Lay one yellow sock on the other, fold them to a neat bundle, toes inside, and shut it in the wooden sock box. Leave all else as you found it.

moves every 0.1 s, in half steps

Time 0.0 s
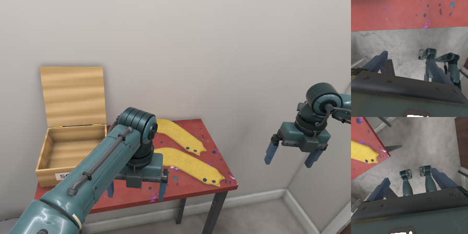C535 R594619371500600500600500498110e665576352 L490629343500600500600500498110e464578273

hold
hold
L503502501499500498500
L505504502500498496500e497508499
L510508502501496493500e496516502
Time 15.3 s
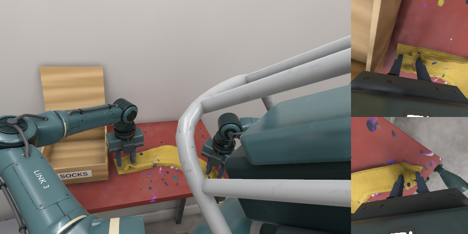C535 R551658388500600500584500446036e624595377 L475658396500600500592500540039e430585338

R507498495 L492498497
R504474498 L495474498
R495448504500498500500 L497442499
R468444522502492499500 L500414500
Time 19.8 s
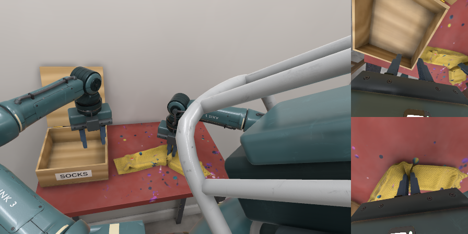C535 R514656410498600501597502475007e583597380 L452633390500600500592500540042e420578322

R459446505504498515500
R440436506504500520500
R427430507505500522500
R423428507506500524500
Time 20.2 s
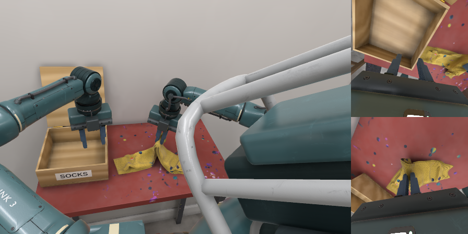C535 R502644411485599503596515476007e578593379 L452632390500600500592500540042e420578322

R421426508507500525500
R423428507507500525500
R427432507507500521500
R436438508506500519500
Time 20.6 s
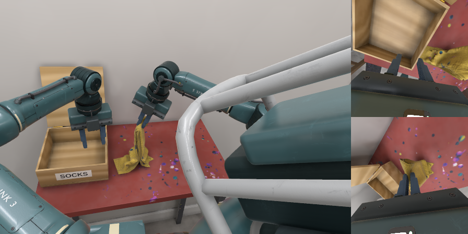C535 R485628413468595508592533477007e569587375 L452632390500600500592500540042e420578322

R446448506505500517500
R463466505504500514500
R496496502
R533528497
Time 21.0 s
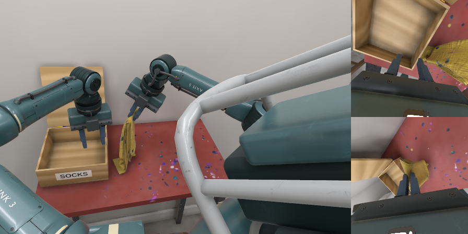C535 R478620414459591510588542478007e565585373 L452632390500600500592500540042e420578322

R553546497
R559552495
R560552492
R562552493
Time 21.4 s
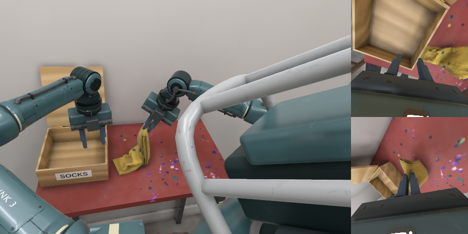C535 R490631412459591511588542478007e582591380 L452632390500600500592500540042e420578322

R560552494
R559552495
R559552495
R560550494
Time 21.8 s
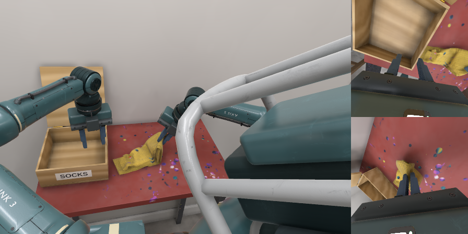C535 R503643411459591511588542478007e597597382 L452632390500600500592500540042e420578322

R556548493
R551544493
R541536495
R529526496
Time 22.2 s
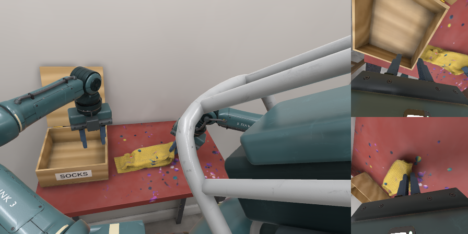C535 R515652410459591511588542478007e608602381 L452632390500600500592500540042e420578322

R514514498
hold
R500500500
hold
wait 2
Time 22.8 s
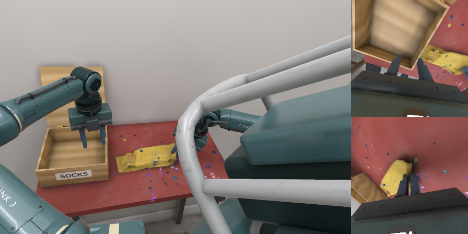C535 R517654409459591510588542478007e610603381 L452632390500600500592500540042e420578322

R506498499501500502538 L516500506499502498508
R512496497 L533500510499504498500e515488520
R514494496 L545500513500506500500
R512494497 L548500516501506502500
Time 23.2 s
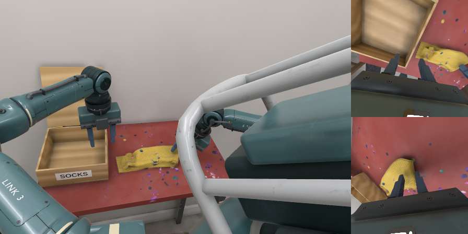C535 R519653409459590511588543478033e613603380 L460632393500600500593500537050e423576326

R512494497 L554500518500506500500
R514492498499500498500 L558500519500506500500
R520476496497500488500 L561502520500508500500
R526458495493500479500 L559504521500506500500
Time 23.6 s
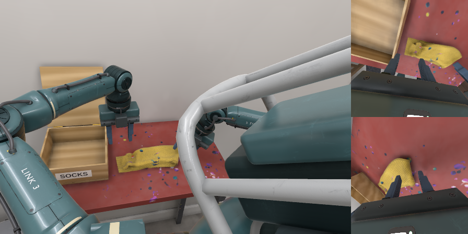C535 R523649408464593509590537477045e614601380 L473633397500600499595500532050e429575334

R545448498493500473500 L558510519502506499500e535494535
R568448501493500473500 L558514519502506499500
R591454504493502475500 L556520519500504500500
R603464508495500478500 L552526519500504500500
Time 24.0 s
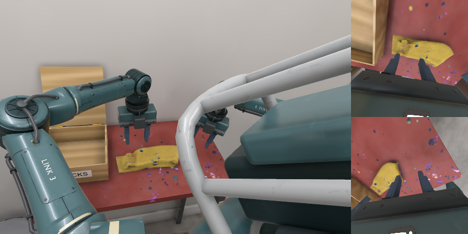C535 R540638409483598504595517475045e617591379 L485637401500600499596500528050e437575342

R608468508494500481500 L541530515
R603470508495500483500 L533530510
R591472509496500485500 L525528509
R575478507496500486500 L523524508
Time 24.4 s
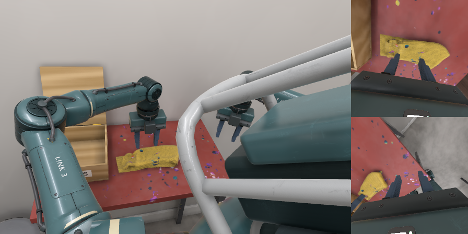C535 R561632410495600501597505475045e628587375 L492643403500600500596500528050e442578347

R559484505498500490500e523484488 L518522506
R543488503499500492500 L513520505
R522494501 L508510503
L503504501
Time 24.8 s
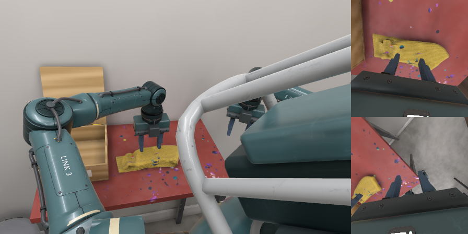C535 R569630411499600500597501475045e632585373 L495646404500600500596500528050e444580349

R500500500
hold
L500504500
L506522504500506500500
L511542506500510500500
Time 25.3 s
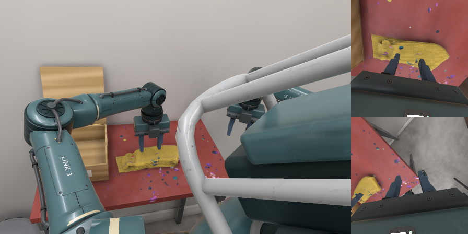C535 R569630411500600500597500475045e632585373 L495647404500600500596500527050e445581349

L509544505
L503536503500502500500
L501522502
L500512500
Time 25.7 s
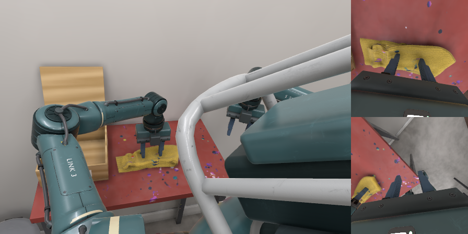C535 R569630411500600500597500475045e632585373 L497656405500600500597500523050e446586351

L500508500
L500508500
hold
hold
hold
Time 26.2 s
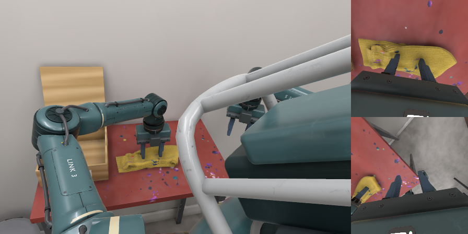C535 R569630411500600500597500475045e632585373 L497657405500600500597500523050e446586351

L504504500500500500490
L510504502500500500490
L512504503499500498490
L512504502499500498490
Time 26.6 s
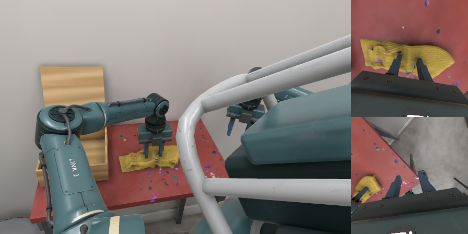C535 R569630411500600500597500475045e632585373 L498657406500600500597500523040e447586352

L513504501500502500490
L513504501500502500490
L512504502500500500490
L512504502499500498490
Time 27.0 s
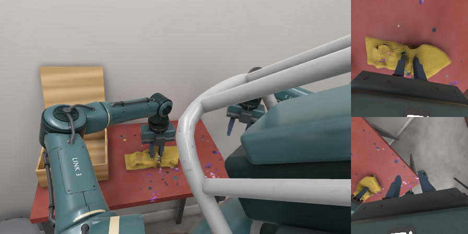C535 R569630411500600500597500475045e632585373 L501657406500600500597500523017e449586353

L512504503499500498490
L512506502500500500493
L509506501500500500493
L504506500500500500494
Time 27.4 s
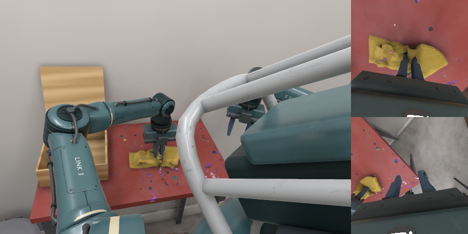C535 R569630411500600500597500475045e632585373 L503657407500600500597500523010e451587354

L502506499499500498495
L502506499499500498495
hold
hold
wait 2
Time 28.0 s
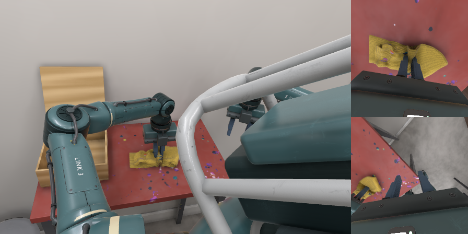C535 R569630411500600500597500475045e632585373 L503657407500600500597500523010e451587354

L510488502500500496500
L521468504501500491500
L538452508504500483500
L553444512507500475500
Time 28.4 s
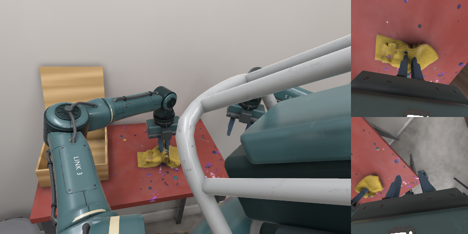C535 R569630411500600500597500475045e632585373 L509649408510599502597490523010e451585354

L564438518507500471500e504488498
L569438518508500468500e511488504
L568440517509502470500
L560448513506502473500
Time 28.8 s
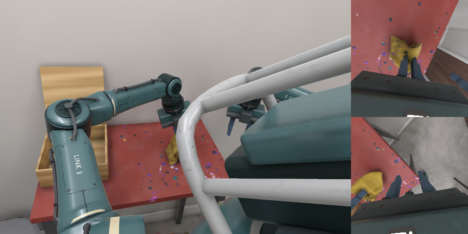C535 R569630411500600500597500475045e632585373 L522637411529595507593470522010e452583354

L549458512506500478500
L533470510504500483500
L502494499502500490500
R500500500 L471520493
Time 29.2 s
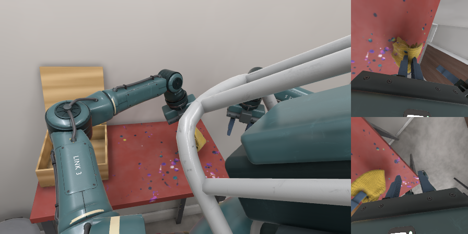C535 R569630411500600500597500475045e632585373 L529631413541591509589458520010e452584354

L452536490
L446542486
L444542487e457514475
L444540487
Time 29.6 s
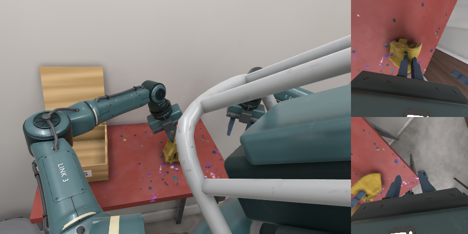C535 R569630411500600500597500475045e632585373 L516641410541591510588458521010e443589350

L446538486
L446540486
L449538487
L454534489
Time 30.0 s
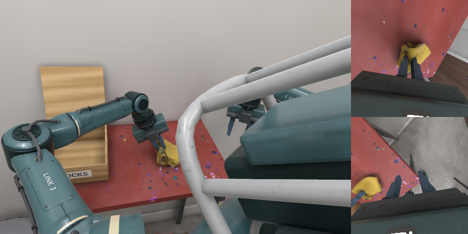C535 R569630411500600500597500475045e632585373 L504649407541591509588458520010e435593344

L466526491
L476518495
L486510497
hold
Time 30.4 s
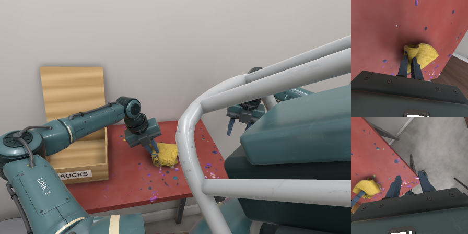C535 R569630411500600500597500475045e632585373 L500653406541591509588458521010e431595341

hold
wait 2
L496498500500500500540
L490496498500500500540
L488494497500500500540
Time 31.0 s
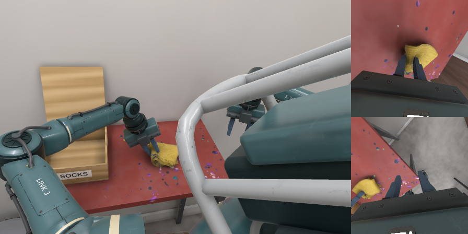C535 R569630411500600500597500475045e632585373 L499652406541591509588458521020e431595340

L488494497500500500538
L488494497
L488492497
L492472497
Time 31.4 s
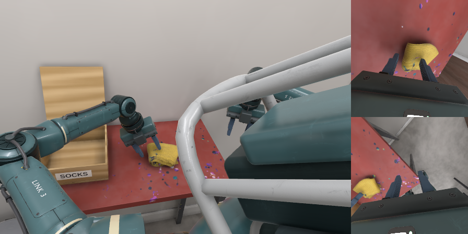C535 R569630411500600500597500475045e632585373 L496651405541591509588458521056e429595338

L499452498501504502500e498476496
L506454499505526507500e514474513
L515470500509550511500e525482524
L520488500511564515500e532488528
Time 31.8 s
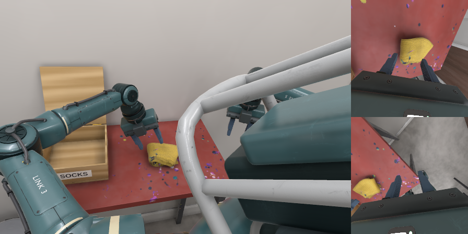C535 R569630411500600500597500475045e632585373 L497642405538592505592462501062e432590341

L519498498512568517500
L517504499512570517500
L515506500512572517500
L515504500512572517500
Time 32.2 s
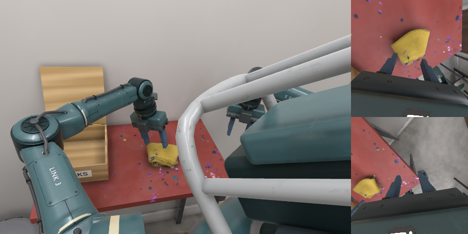C535 R569630411500600500597500475045e632585373 L501642405526596496583475450062e440590347

L516504502513572516500e536488524
L514504503513572516500
L514502503512570519500
L515502504512564517500
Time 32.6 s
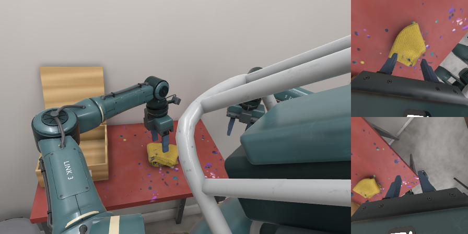C535 R569630411500600500597500475045e632585373 L504643405512599494551489415062e447588352

L515504504510558513500
L512504503509548511500e519492509
L510502502506534508500e512488503
L505500502504518505500
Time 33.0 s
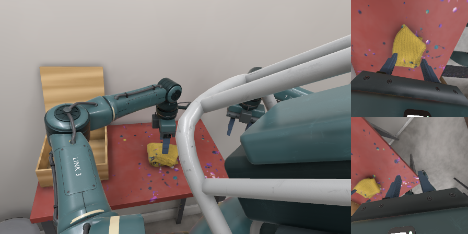C535 R569630411500600500597500475045e632585373 L507643406501600499513499401062e452586354

hold
hold
hold
L501510502
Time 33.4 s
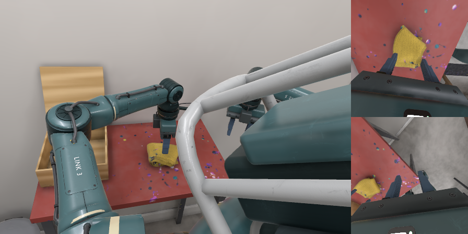C535 R569630411500600500597500475045e632585373 L507644406499600500508500400062e452586354

L504528509
L507542512
L507548510
L502544506
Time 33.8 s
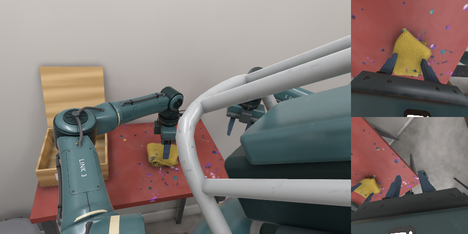C535 R569630411500600500597500475045e632585373 L508653408499600500509500400062e454590356

L501534502
L501522502
L500512500
hold
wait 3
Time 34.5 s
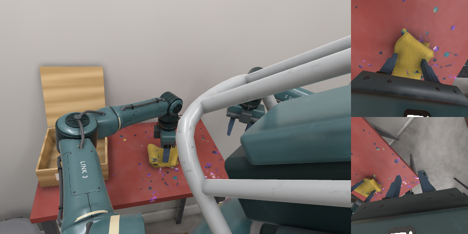C535 R569630411500600500597500475045e632585373 L509656408500600500508500400062e454593356

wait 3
L501504497500500500490
L500504496500500500490
L499504494500500500490
L499504494500500500490
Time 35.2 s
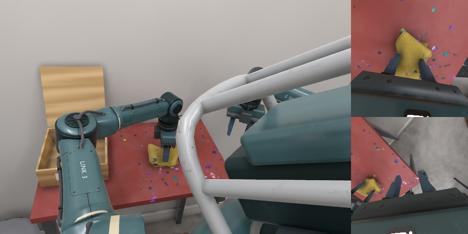C535 R569630411500600500597500475045e632585373 L509656407500600500508500400050e454593356

L500504496500500500490
L500504496502500499490
L499506494502500499490
L499506494500500500490
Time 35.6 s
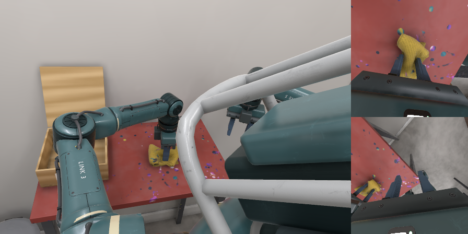C535 R569630411500600500597500475045e632585373 L509656406500600500508500400033e453593356

L499506494500500500490
L499506494500500500490
L500506496500500500490
L498506496498500501490
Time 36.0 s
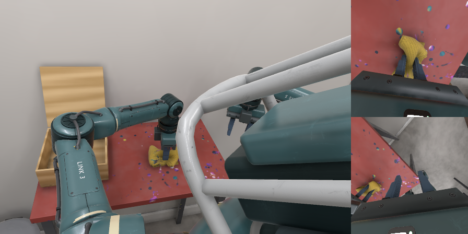C535 R569630411500600500597500475045e632585373 L509656405500600500508500400019e453593355

L499506498498500501491
L499508498500500500492
L499508498500500500492
L498506496498500501492
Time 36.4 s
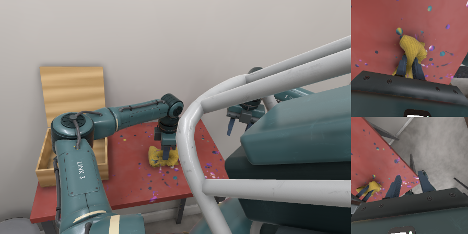C535 R569630411500600500597500475045e632585373 L509656405500600501508501400015e453593355

hold
L497492497
L492472497
L488446498499500498500
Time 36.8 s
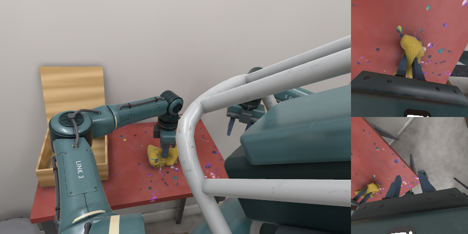C535 R569630411500600500597500475045e632585373 L508652405499600500509500400015e452591355

L486424497
L479414496e485452485
L470416496
L452424494500498500500
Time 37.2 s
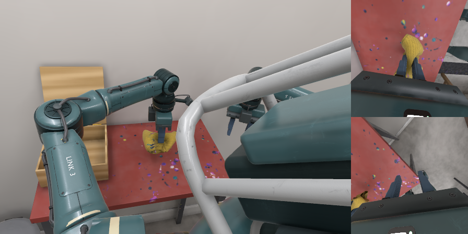C535 R569630411500600500597500475045e632585373 L502633404500600500509500400015e449583352

L433438492500496500500
L415458491500494500500
L401480488498494501500
L392492487498494501500e443500453
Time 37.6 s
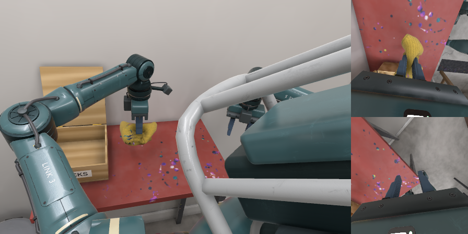C535 R569630411500600500597500475045e632585373 L482626402500600500513500401015e438580344

L388498487500492500500e443504448
L388500487500492500500e447510449
L390502486500492500500e455508452
L394502487500492500500e464504457
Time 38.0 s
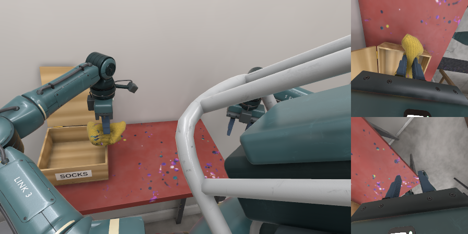C535 R569630411500600500597500475045e632585373 L458626399501600500519500402015e426581333

L401504488500494500500
L413510489
L427514492499498503500
L443514494
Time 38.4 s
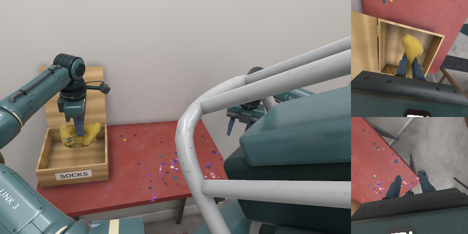C535 R569630411500600500597500475045e632585373 L439628397500600500522500402015e421584325

L458514494
L475510498
hold
L500500500
hold
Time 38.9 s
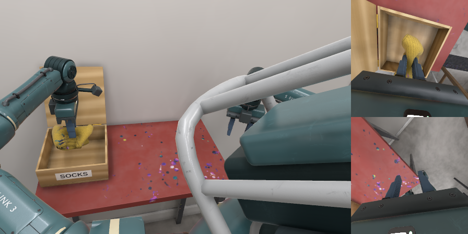C535 R569630411500600500597500475045e632585373 L435629397500600500522500402015e419585324

hold
L500524500
L500548500
L498562501
